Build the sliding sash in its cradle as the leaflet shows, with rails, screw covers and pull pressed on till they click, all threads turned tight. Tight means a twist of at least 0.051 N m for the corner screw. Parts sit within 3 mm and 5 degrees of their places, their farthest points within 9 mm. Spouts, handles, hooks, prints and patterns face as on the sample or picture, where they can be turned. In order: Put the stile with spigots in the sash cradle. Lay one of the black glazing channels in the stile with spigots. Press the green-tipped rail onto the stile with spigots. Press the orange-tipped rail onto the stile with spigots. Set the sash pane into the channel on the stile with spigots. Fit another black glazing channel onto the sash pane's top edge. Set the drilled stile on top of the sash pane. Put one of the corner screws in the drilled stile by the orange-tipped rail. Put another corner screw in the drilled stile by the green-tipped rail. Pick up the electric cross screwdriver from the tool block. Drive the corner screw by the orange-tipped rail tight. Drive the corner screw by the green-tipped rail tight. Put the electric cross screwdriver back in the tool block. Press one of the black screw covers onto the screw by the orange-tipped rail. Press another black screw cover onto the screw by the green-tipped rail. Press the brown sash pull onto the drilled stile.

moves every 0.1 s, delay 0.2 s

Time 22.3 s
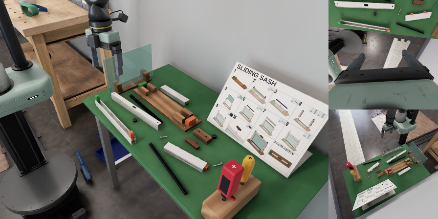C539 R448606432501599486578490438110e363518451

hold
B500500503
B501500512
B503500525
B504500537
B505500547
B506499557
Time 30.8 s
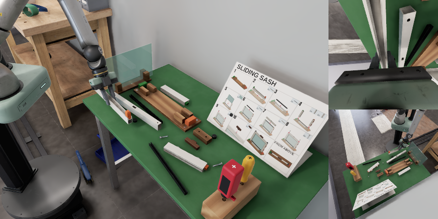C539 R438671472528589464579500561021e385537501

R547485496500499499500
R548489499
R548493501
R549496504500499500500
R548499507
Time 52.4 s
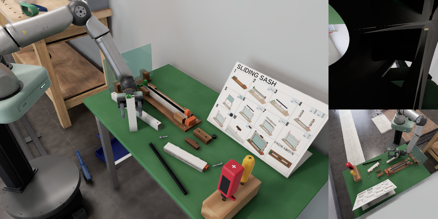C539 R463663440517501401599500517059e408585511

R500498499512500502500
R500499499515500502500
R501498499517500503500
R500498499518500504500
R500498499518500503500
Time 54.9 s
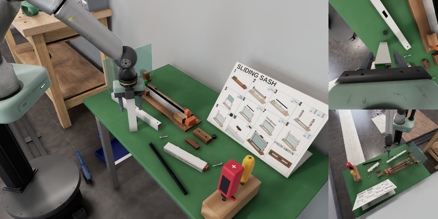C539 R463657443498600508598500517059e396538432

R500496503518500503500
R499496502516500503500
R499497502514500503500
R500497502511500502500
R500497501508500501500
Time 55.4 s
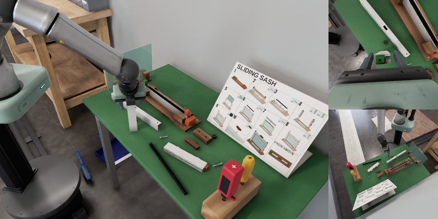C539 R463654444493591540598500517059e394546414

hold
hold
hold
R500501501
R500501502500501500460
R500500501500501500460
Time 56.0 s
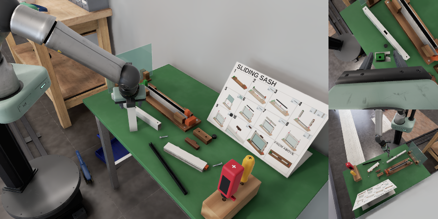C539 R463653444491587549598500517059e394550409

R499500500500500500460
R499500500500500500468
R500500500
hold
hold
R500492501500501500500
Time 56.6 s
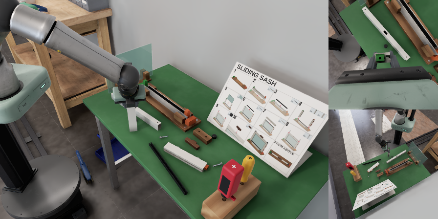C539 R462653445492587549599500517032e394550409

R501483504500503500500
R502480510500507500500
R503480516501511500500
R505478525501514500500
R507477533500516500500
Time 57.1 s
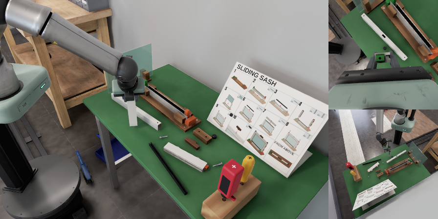C539 R463647448496587550600500509032e391546411

R507479540500517500500
R507481543500517500500
R508484545500517500500
R508486547500516500500
R508488547500516500500
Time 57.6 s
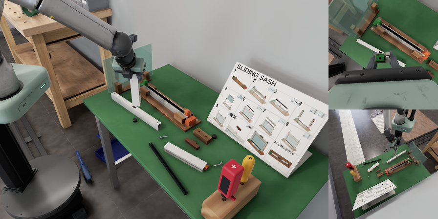C539 R467635468512587548597500477032e387534422

R508491546500516500500
R508493546500516500500
R508495545500517500500
R507499542500517500500
R506501537500517500500
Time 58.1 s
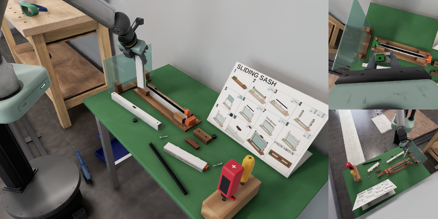C539 R471630494526587542585500448032e387528441

R505503528500516499500
R504504519500513499500
R503505512500509500500
R502504507500506500500
R500502503500504500500
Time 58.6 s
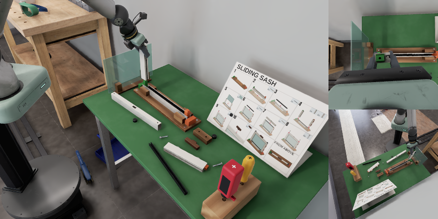C539 R474632510537586533567500426032e387526460

hold
hold
hold
R501504500
R501508501
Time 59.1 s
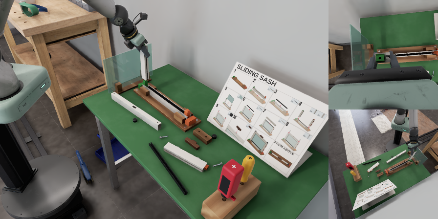C539 R474632512539587532563500423032e387526464

R501511501
R500513500
R500514499
R500513500
R500510500
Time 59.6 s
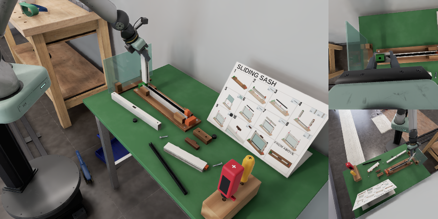C539 R475638512539587532563500423032e389528464

R500508500
R500508500
R501510501
R501515501
R501519501
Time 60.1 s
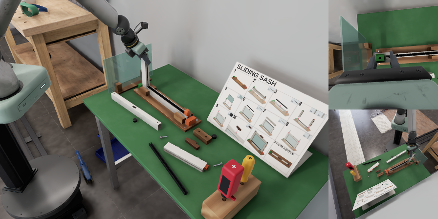C539 R475642512539587532563500423032e392530464

R501519501
R501518501
R500512500
R500507500
R500503500499500501500
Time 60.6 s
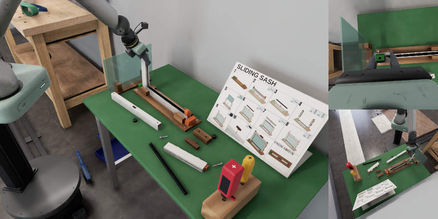C539 R475642512539586532564500423032e393530464

R500501500
R499500499
hold
hold
hold
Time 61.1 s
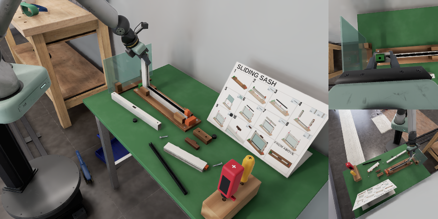C539 R475642512539586532564500423032e392530464

R500500500500500501516
hold
hold
hold
hold
hold
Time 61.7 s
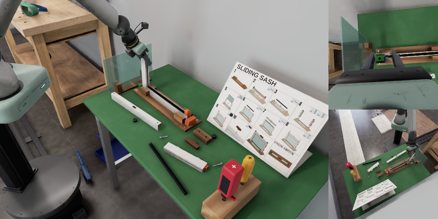C539 R475642512538587532564500423048e392530464

R498490498
R495480496
R493472495
R494470495499499500500
R496474492498496500500
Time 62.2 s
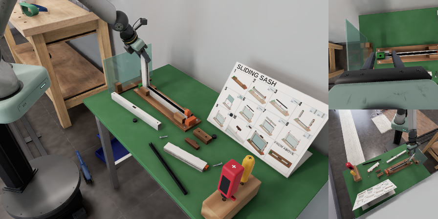C539 R473636511538587532564500423048e389528463

R499480489497493500500
R503488484495489500500
R505495480493486500510
R508500475493484500500e507504489
R510502472493483500500
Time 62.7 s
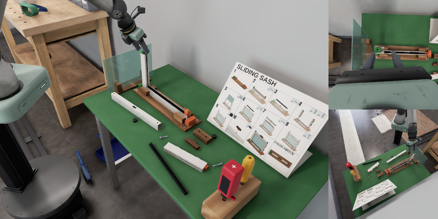C539 R473625504534589531574495433048e382523459

R512504468492484500500
R513505465492484500500
R514507463493484500500
R516509461493484500500
R517511459492484500500
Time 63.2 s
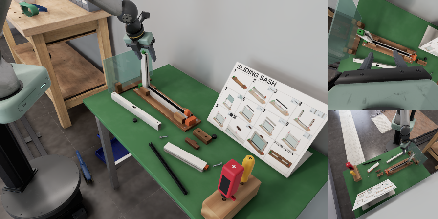C539 R478626489526593528590488457058e388526452

R517512457492484499500
R518513456492484499500
R518515455492484500500
R519517455493484500500
R519518455493484499500
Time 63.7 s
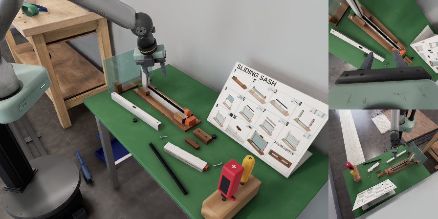C539 R489633463518596520598483493058e397535442

R519519455492484499500
R519520456492484500500
R518522456492484500500
R518523458492484499500
R518523460492484499500
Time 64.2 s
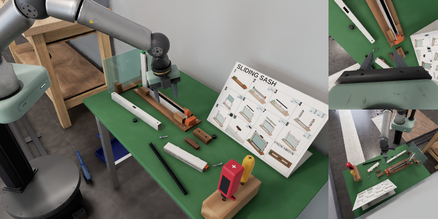C539 R498642441513598512596484523058e407550432

R517524461492484500500
R516526463492484500500
R515527466493484499500
R514528469493484499500
R512527473492484499500
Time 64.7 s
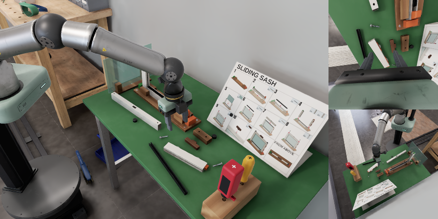C539 R509657416511599500582491557058e415570427

R510525480493485499500
R507522484494488500500
R505517489495491500500
R504511493497494499500
R502505496498497499500
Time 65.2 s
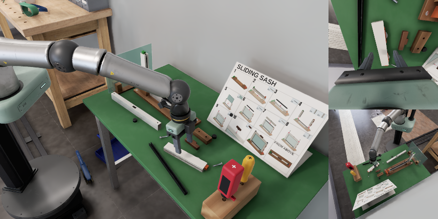C539 R514671404513599491563499577058e420590426

R501502499499499500500
hold
R500500500
R500502500
R501509500
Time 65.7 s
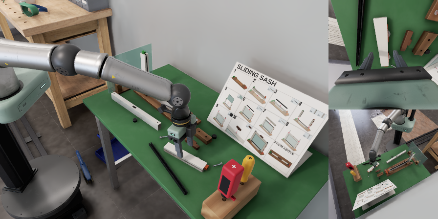C539 R515673403514598490560500580058e421593426

R502517499
R501519499
R501516499
R501513499
R501511499
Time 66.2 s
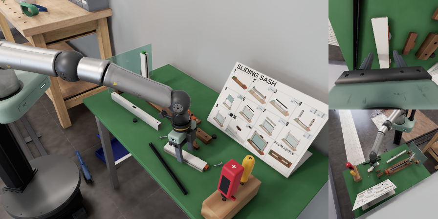C539 R515680402514598490560500580058e422599427

R500506499
R500502500
hold
R500500500500500500460
R500500500500500500460
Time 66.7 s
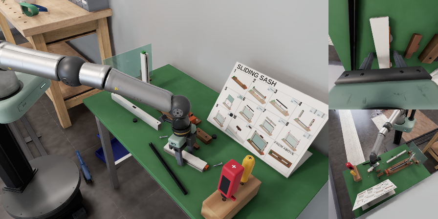C539 R516684402514598490560500580058e422604428

R500500500500500500463
hold
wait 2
R499492500
R496483501500500499500
R491480502499499496500
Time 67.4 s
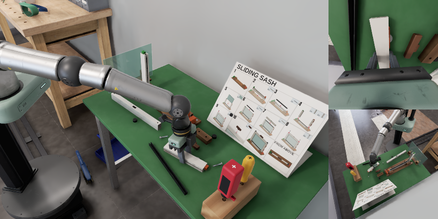C539 R516684402514598490560500580032e422604428

R486482504497498494500
R482483506496498492500
R480483508495498489500
R479484509494497486500
R480487510494497485500
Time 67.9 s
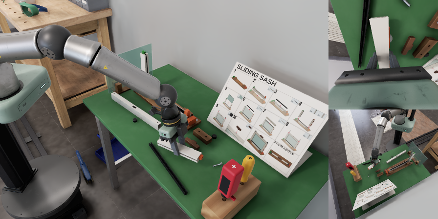C539 R509674404526595485558498582032e416577423

R481490511493497485500
R483492511493497486500
R484492511494497487500
R485492509494497487500e506498578
R486489508493497485500e505509579
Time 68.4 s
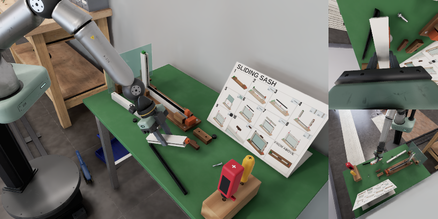C539 R499667410552582476551492586032e411553441

R487488508491498484500e503518572
R487489508491498484500e502524561
R487491508491498484500e501526552
R486492508491498484500
R486493509491498485500
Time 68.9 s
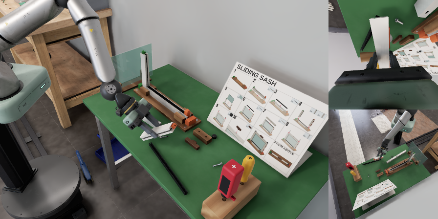C539 R490662415574560470544490589032e412558479

R486494510491498485500
R486495510492498484500
R486495510492499484500
R485496511491499485500
R485496512491499485500
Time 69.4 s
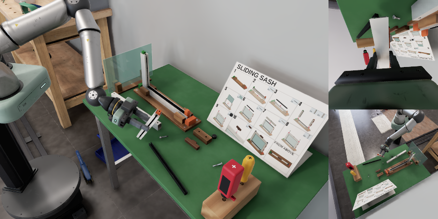C539 R482657420589530466538493592032e412574500

R485497511492499484500
R486499510492499484500
R487501510492499486500
R488503510493499488500e498529506
R491505507495500491500
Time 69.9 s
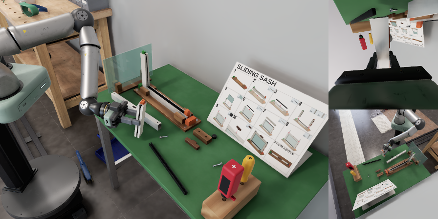C539 R474656426594497465535498594032e410593511

R494507504497500494500
R497506503
R499502501499500499500
R500500500
hold
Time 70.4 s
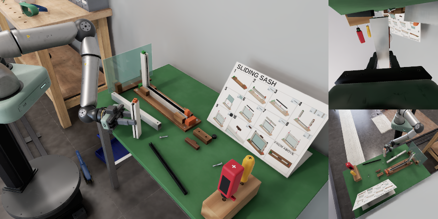C539 R470658429593483467534500594032e409604513

hold
R501503500501500500500
R501506499
R501508499
R500507500
R500504500
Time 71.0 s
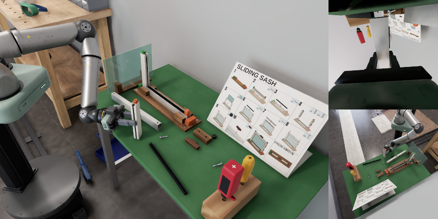C539 R471659429593483466534499594032e409606513

hold
hold
R500500500500500500527
hold
hold
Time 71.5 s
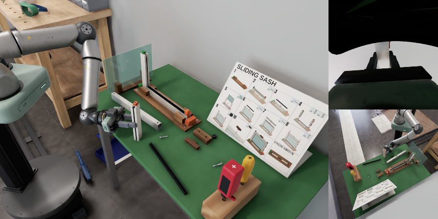C539 R471661429593483466534500594032e409607512

hold
hold
hold
hold
hold
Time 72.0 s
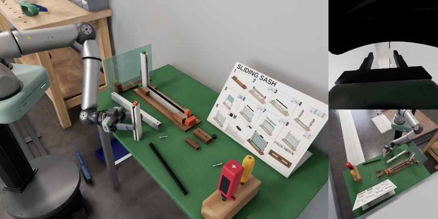C539 R471661429593483466534500594059e409607512

R501499500502500504500
R502499500503500508500
R502498500504500512500
R502498499505500515500
R501498499506500516500
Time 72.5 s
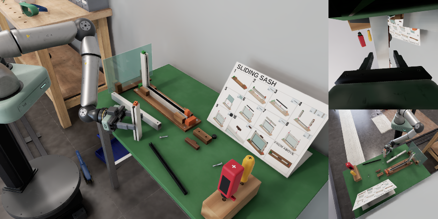C539 R471661429593489466534499594059e409604513

R502498499507500517500
R502498500507500518500
R501498500506500518500e496453487
R500498500506500518500
R500497499507500518500
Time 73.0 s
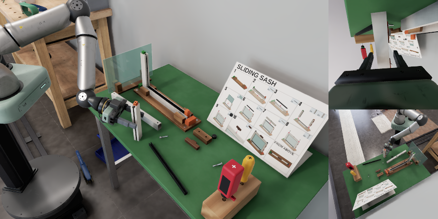C539 R472660429591526467534499594059e407583511

R500497500507500518500
R500497500507499518500
R500497500507499518500
R499497500506500518500
R499497501506500518500
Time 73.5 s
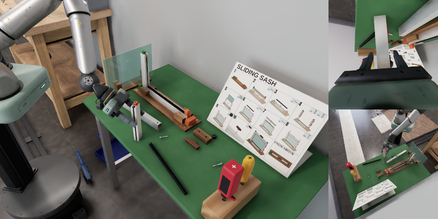C539 R472659429578556472534499594059e404557500

R499497501507500518500
R499496500506500514500
R499497500504499511500
R498500502503499510500
R498499500503500509500
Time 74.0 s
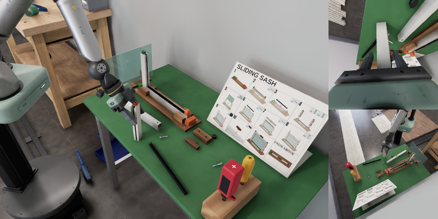C539 R472657429555581480534499594059e398537475

R499499501503500508500
R500497500503500507500e489497437
R500496501503500506500
R500497500503500506500
R499499502503499507500e496507464
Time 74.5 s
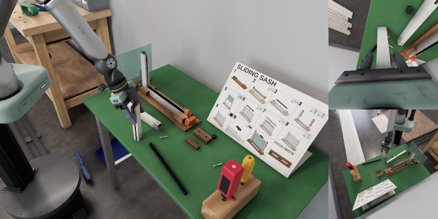C539 R471655429542590484535500594059e392531445

R499498501504500511500
R498496501506500515500
R498495502507500518500
R497494502507500518500
R497494502507500518500
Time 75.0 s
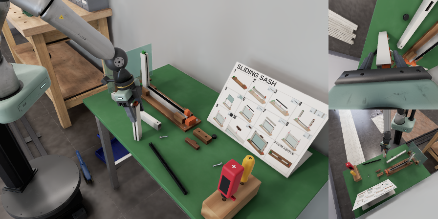C539 R471654429521597492535501594059e390536424

R497493501507500518500
R498493501507500518500
R498493502507500518500
R497493501506500518500
R497493500506500518500
